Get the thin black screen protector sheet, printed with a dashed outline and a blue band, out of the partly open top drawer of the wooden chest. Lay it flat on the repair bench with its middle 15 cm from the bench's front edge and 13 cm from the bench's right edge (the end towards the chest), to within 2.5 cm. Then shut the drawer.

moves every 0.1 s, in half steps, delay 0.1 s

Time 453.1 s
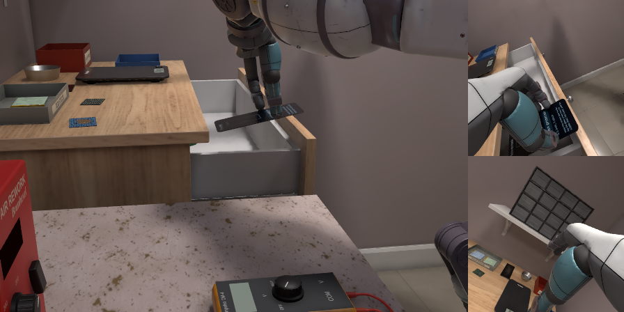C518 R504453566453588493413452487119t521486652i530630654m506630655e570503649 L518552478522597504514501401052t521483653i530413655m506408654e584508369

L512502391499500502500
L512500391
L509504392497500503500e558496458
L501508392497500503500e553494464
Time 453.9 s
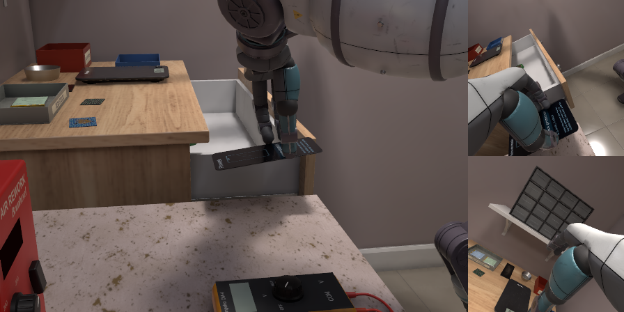C518 R504453566453588493413452487119t521486652i530630654m506630655e569503649 L516555432515599503514501401052t521483653i530413655m506408654e606508352

L465524400498500511500e523504488
L463528402497500513500e518504492
L464532408497500513500e512508495
L471548427496500510500e507516498
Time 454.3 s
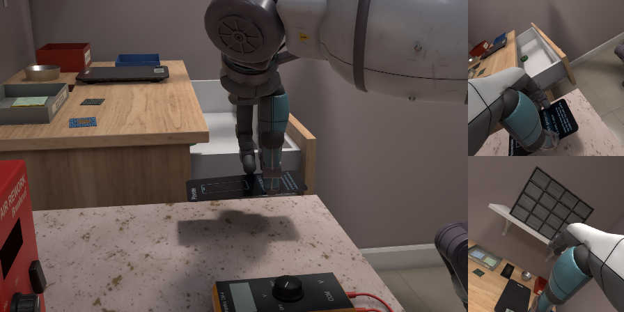C518 R504453566453588493413452487119t521486652i530630654m506630655e570503649 L510560414507600502514501401052t521483653i530413655m506408654e610509350

L481564449498500506500e506520500
L490560475497500503500
L497542492
L500520500
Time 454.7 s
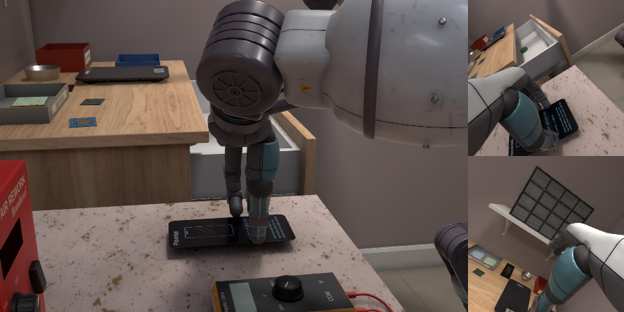C518 R504453566453588493413452487119t521486652i530630654m506630655e569503649 L506572404503600501514501401052t521483653i530413655m506408654e611512350

L502506501
hold
hold
hold
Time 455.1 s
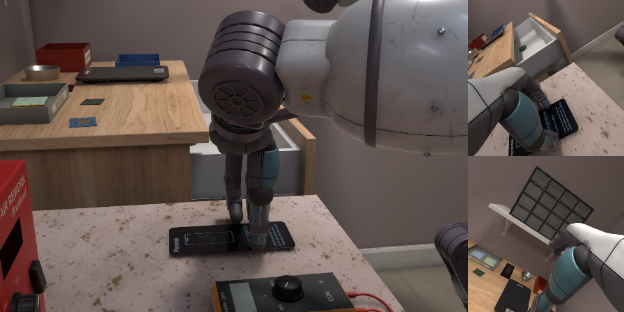C518 R504453566453588493413452487119t521486652i530630654m506630655e569503649 L506574404503600501514500401052t521483653i530413655m506408654e611513350

hold
hold
L502498501
hold
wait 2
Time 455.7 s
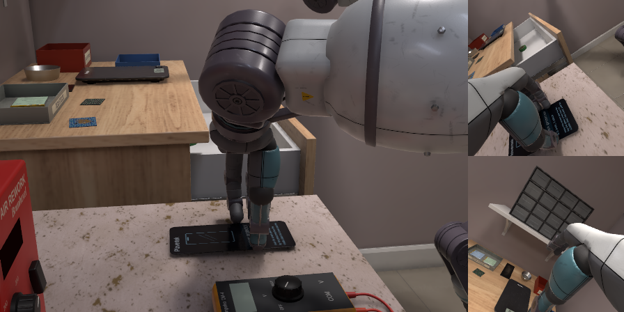C518 R504453566453588493413452487119t521486652i530630654m506630655e569503649 L506573405503600501514500401052t521483653i530413655m506408654e611513350

L500504500
L500508500
L500510500
L500512500
L500500500
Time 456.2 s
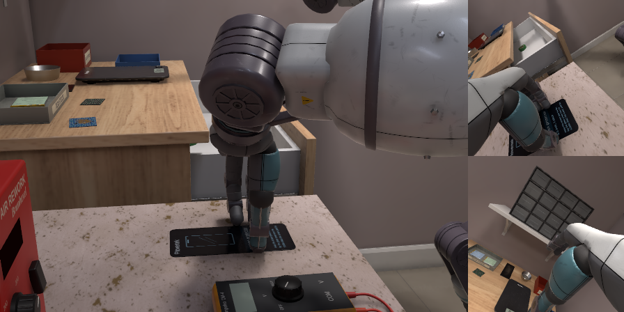C518 R504453566453588493413452487119t521486652i530630654m506630655e569503649 L506574405503600501514500401052t521483653i530413655m506408654e611514350

hold
hold
hold
hold
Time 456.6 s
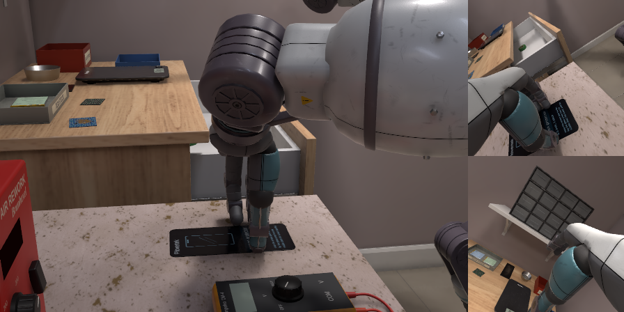C518 R504453566453588493413452487119t521486652i530630654m506630655e569503649 L506574405503600501514500401052t521483653i530413655m506408654e611514350

hold
hold
Lt501492500i500500499m501500500
Lt500499500i500491500m500493500
Lt500505500i500484500m500488500
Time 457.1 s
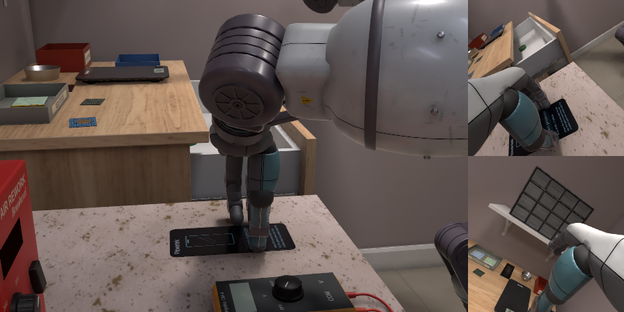C518 R504453566453588493413452487119t521486652i530630654m506630655e569503649 L506574405503600501514500401052t522481653i530410654m506406654e611514350

Lt500508500i500485500m500489500
Li500491500
Lt500503500m500496500
hold
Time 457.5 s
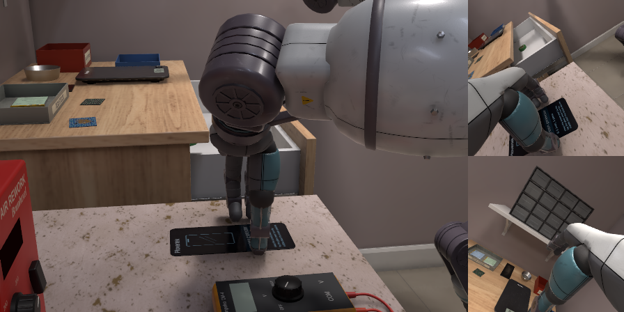C518 R504453566453588493413452487119t521486652i530630654m506630655e569503649 L506574405503600501514500401072t521488653i530396654m506396654e611514350

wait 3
Lm500500501
hold
hold
L500500500m500501500
L500490500
L500476500
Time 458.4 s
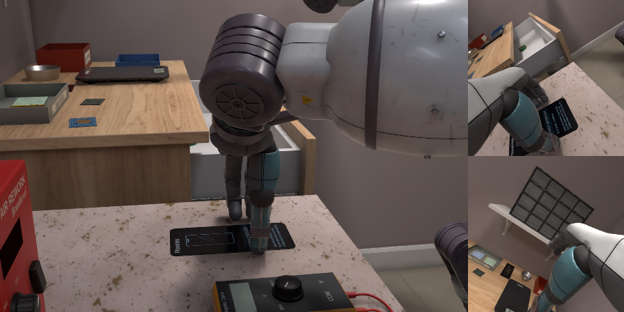C518 R504453566453588493413452487119t521486652i530630654m506630655e569503649 L506574405503600501514500401073t521489653i530396655m506395655e611514350

L505452504
L514440512499500502500
L541448533499500504500e533476481
L569468555499500507500e556480472
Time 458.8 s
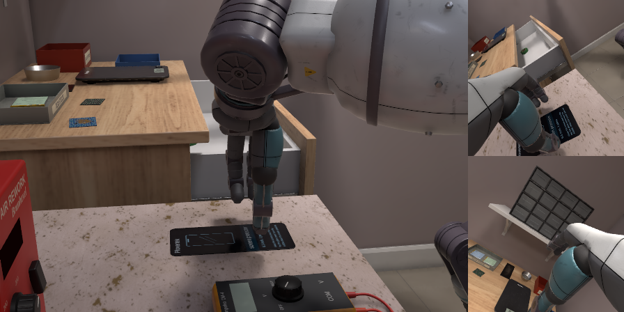C518 R504453566453588493413452487119t521486652i530630654m506630655e569503649 L508564406502600500514500401073t521489653i530396655m506396655e615510348

L586484569499500510500e567490471
L590492573501500511500e568492474
L590498573499500510500e566490475
L592498574501500508500e560492480
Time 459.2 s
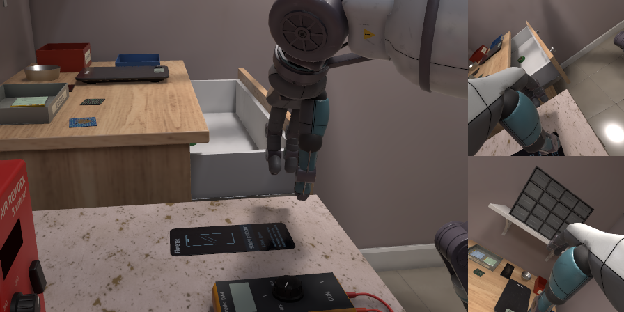C518 R504453566453588493413452487119t521486652i530630654m506630655e569503649 L523561418495600499514499401073t521489653i530396655m506396655e625508344

L590498576501500508500e554492483
L590498576502500510500e547494488
L588500576501502511500e540492490
L582502579499502510500
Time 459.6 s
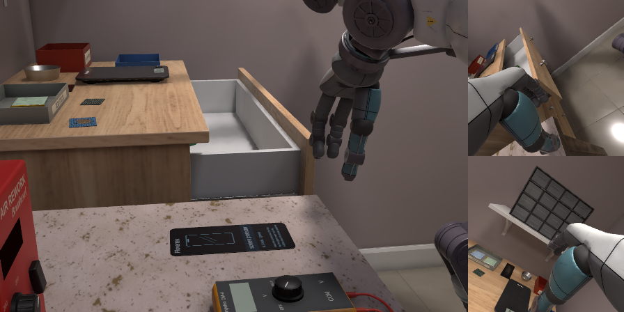C518 R504453566453588493413452487119t521486652i530630654m506630655e569503649 L541560434488599498514499401073t521489653i530396655m506396655e636506340

L567508590499500510500
L548516600501500511500
L523526605499500513500
L500534606499502513500e414534529
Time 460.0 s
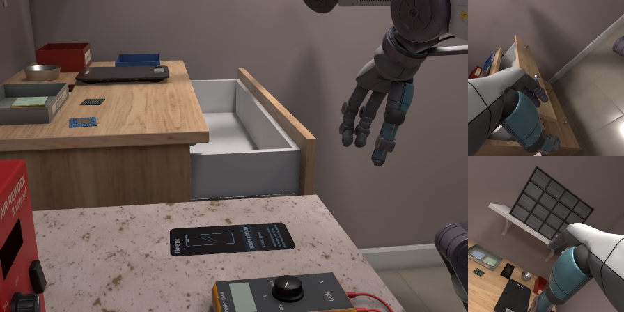C518 R504453566453588493413452487119t521486652i530630654m506630655e569503649 L555562452479598496514499401073t521489653i530396655m506396655e637507340

L482538606499502513500e401542538
L470538601499500513500e397544546
L467534590501500511500e407550552
L466528573499500510500e424542545
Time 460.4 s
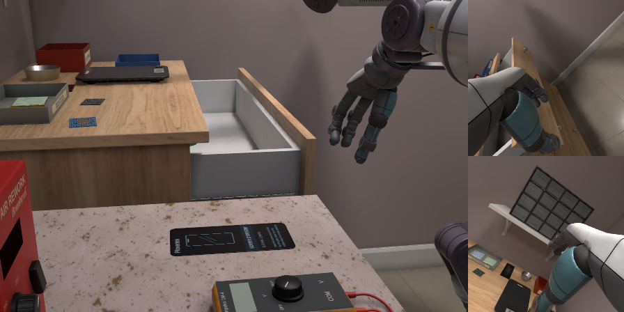C518 R504453566453588493413452487119t521486652i530630654m506630655e569503649 L552569474471596495514499401073t521489653i530396655m506396655e617516348

L463518542
L460510516500500506500
L453504499501500508500
L447504494499500513500
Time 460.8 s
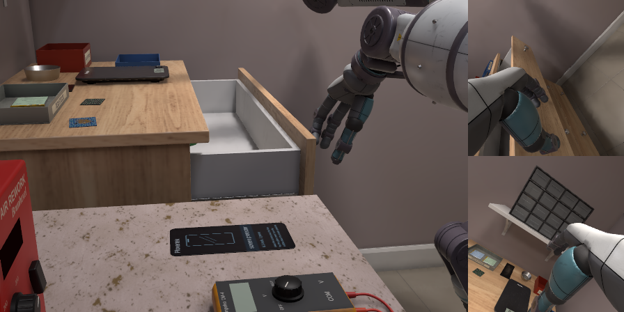C518 R504453567453588493413452487119t521486652i530630654m506630655e569503649 L544573485466594495514500401073t521489653i530396655m506396655e604522356

L433506489497500519500
L421508487495500527500
L401510480495498533500m497498501e493512508
L397510482497496534500e492514509
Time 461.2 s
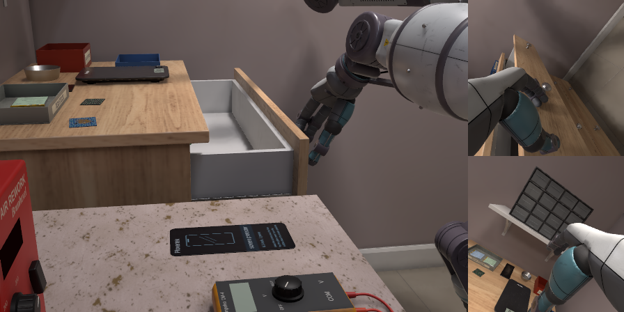C518 R505453567452588493413452487119t521486652i530630654m506630655e569503649 L531574483452588494512500401072t521489653i530396655m510397654e603524357

L397508482495496536500m496498501
L400508484495496533500m495498501
L402506484496496526500
L405502484497496519500m494497502
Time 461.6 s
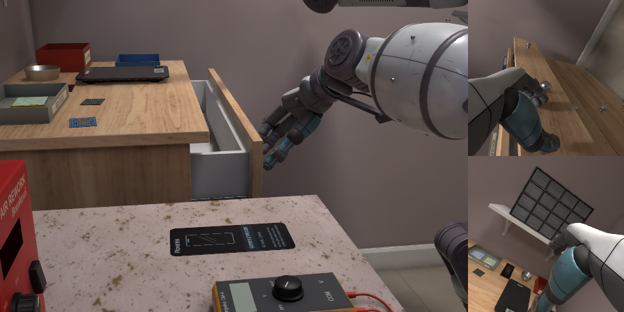C518 R504453566452588493413452487119t521486652i530630654m506630655e569503649 L511576480434575492512500401072t521489653i530396655m509397654e601528360

L420498486m494497502
L438496489m494496502
L457496492m494497501
L466496494e488496508
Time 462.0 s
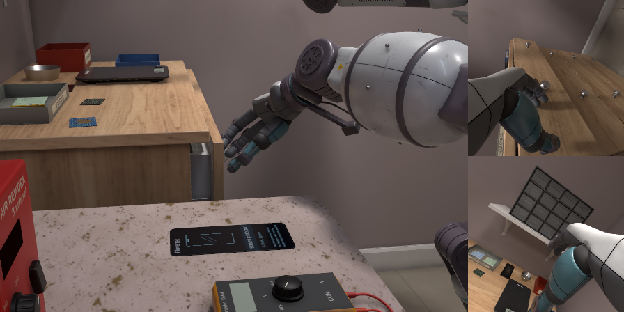C518 R504453566453588493413452487119t521486652i530630654m506630655e569503649 L498576478430571491512499401072t521489653i530396655m506396655e597527362

L467498492e489496506
L467498492e489496506
L467498492
L470498492
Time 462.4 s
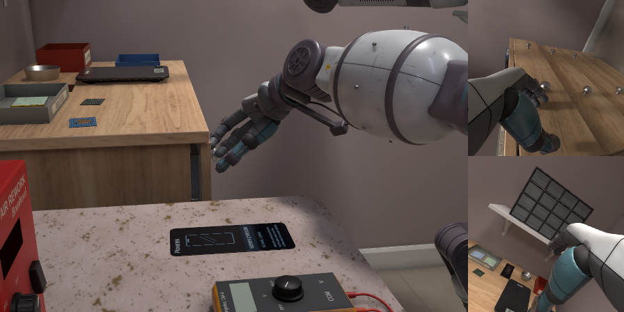C518 R504453566453588493413452487119t521486652i530630654m506630655e569503649 L494576478430571491512499401073t521489653i530396655m505396655e595526363

L477498493m497498500
hold
hold
hold
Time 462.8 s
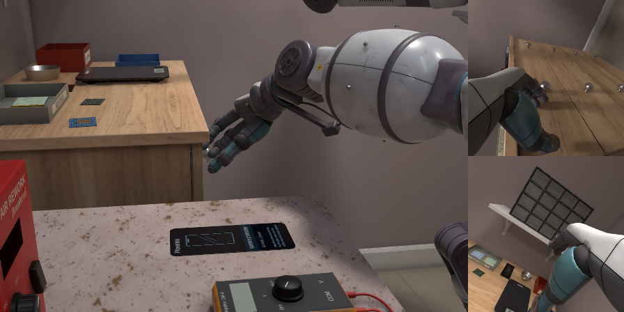C518 R504453566453588493413452487119t521486652i530630654m506630655e569503649 L491576478430571491512499401073t521489653i530396655m504395654e594526364

L487498497m498499501
L483498496
L480498493m498499501
L477498493
L474500493
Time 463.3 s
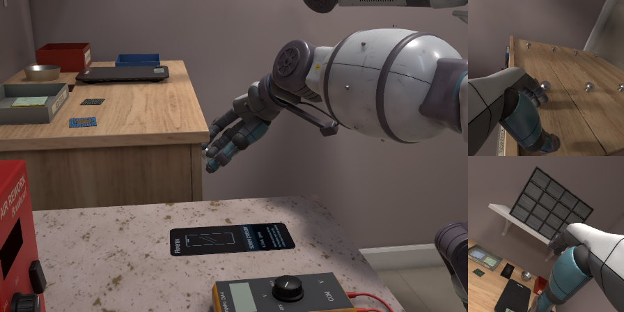C518 R504453566452588493413452487119t521486652i530630654m506630655e569503649 L490575478430571492511500401072t521489653i530396655m507396654e594525364

L472500492
L468500491m496497502
L465500488
L497504500500500500500
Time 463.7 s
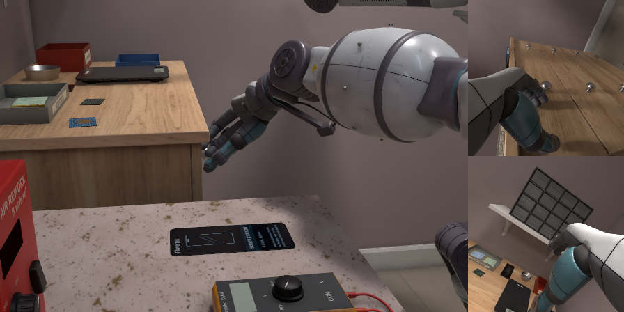C518 R505453566452588493413452487119t521486652i530630654m506630655e569503649 L489575478430571493510500400072t521489653i530396655m508398653e593525364

Lm494495503
Lm494496502
L493502496
Lm497496502
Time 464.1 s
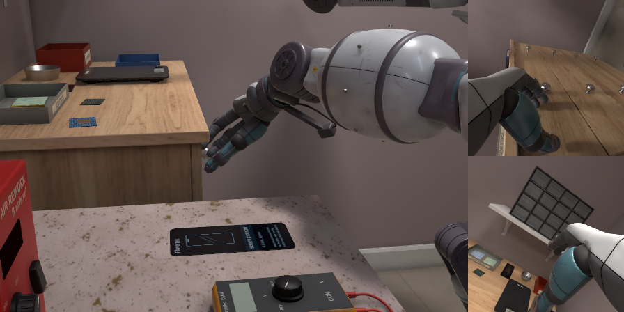C518 R504453566453588493413452487119t521486652i530630654m506630655e569503649 L490576478430571494508500400072t521489653i530396655m504396655e594524364

Lm498496501
L491500498m499496501
L503498500
L520492501m499496501
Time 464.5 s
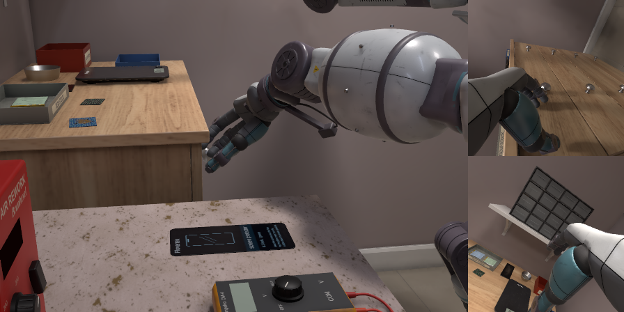C518 R504453566453588493413452487119t521486652i530630654m506630655e569503649 L491575478430571494509500400073t521489653i530396655m504394656e594525363

L551484505m500498500
L581478507m502502499
L596476509m503503499e538498475
L593474509m502503499
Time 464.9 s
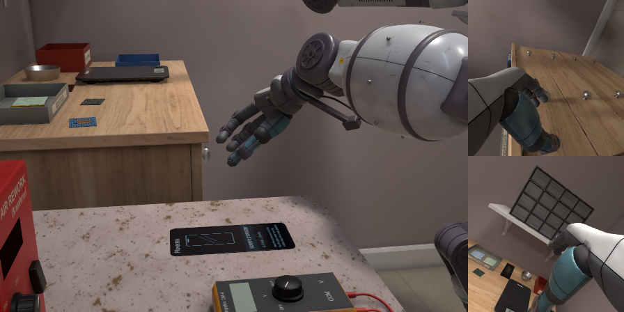C518 R504453566453588493413452487119t521486652i530630654m506630655e569503649 L503572479430571493510500400074t521489653i530396655m504393655e599526361

L573480508
L549488505
L523494504
hold
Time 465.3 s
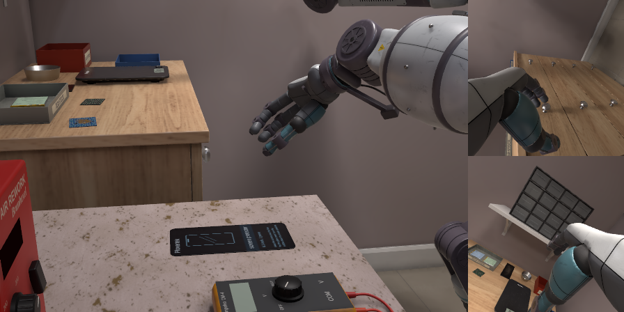C518 R504453566453588493413452487119t521486652i530630654m506630655e570503649 L516568481430571493510500401073t521489653i530396655m506396655e605526357

L500500500
hold
hold
hold
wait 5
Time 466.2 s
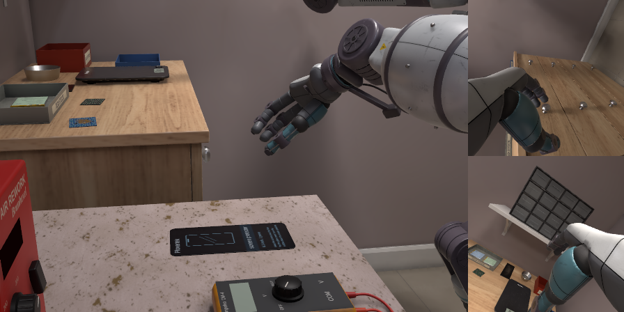C518 R504453566453588493413452487119t521486652i530630654m506630655e569503649 L517568481430571493510500401073t521489653i530396655m506396655e605525357

hold
hold
hold
hold
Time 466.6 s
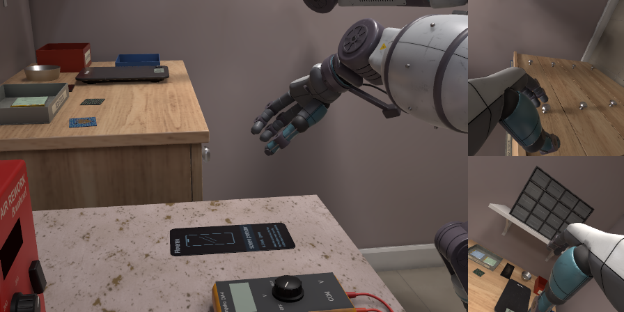C518 R504453566453588493413452487119t521486652i530630654m506630655e569503649 L517568481430571493510500401073t521489653i530396655m506396655e605525357

hold
hold
hold
hold
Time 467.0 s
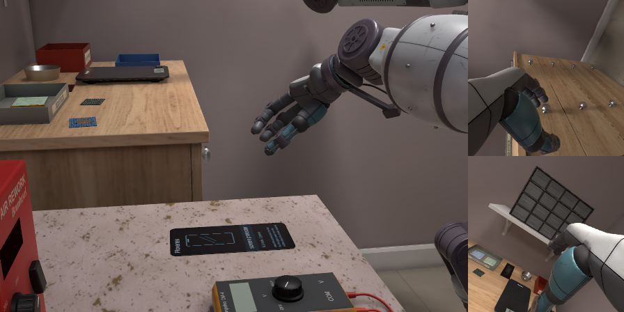C518 R504453566453588493413452487119t521486652i530630654m506630655e569503649 L517568481430571493510500401073t521489653i530396655m506396655e605525357

done
